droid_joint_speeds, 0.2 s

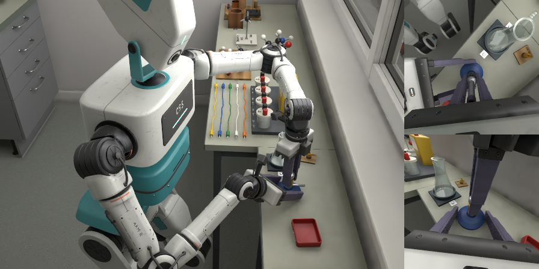R joints 27 12 -57 108 -155 52 6, 442 156 18, 43 73 -52, 86 -51 0, 82. L joints 86 39 -89 105 -93 89 -137, 443 156 54, 0 0 -100, 39 92 0, 26. Torso joints 310. Base. Camera 542 -867 967, -29 75 -60, 94 35 -1

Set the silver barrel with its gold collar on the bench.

[-0.01, 0.00, 0.00, -0.01, -0.01, -0.02, -0.01, 0.44, -0.04, 0.01, 0.03, 0.02, -0.04, 0.02, 1.98, 1.00, 0.007, 0.000, 0.000, 0.00]
